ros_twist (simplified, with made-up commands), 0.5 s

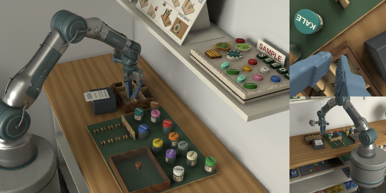R 633 -174 98, 0 0 -100, 1 100 0, 12. Base. Camera -811 -1006 1201, 74 39 -56, 47 -88 1

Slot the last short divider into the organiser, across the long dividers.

twist: {linear: {x: -0.115, y: -0.050, z: -0.002}, angular: {x: 0.00, y: 0.00, z: 0.69}}
gripper: {position: 0.012}
cmd_vel: {linear: {x: 0.000, y: 0.000}, angular: {z: 0.000}}
